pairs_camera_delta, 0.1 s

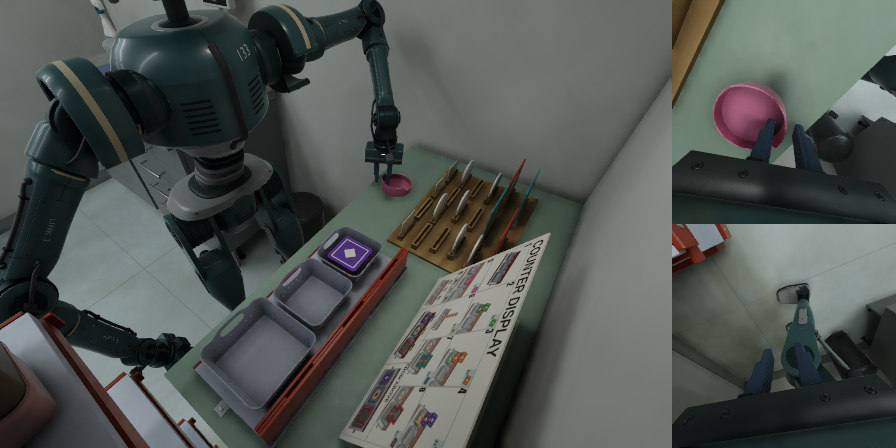R -415 386 965, 26 39 88, -72 -54 45, 30. L 150 -147 1061, 4 70 71, -98 -11 17, 26. Base. Camera 1509, -3 -70 -71

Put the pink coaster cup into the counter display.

R: position x=+0 y=+0 z=+0 | L: position x=+0 y=+0 z=+0 grip=-26
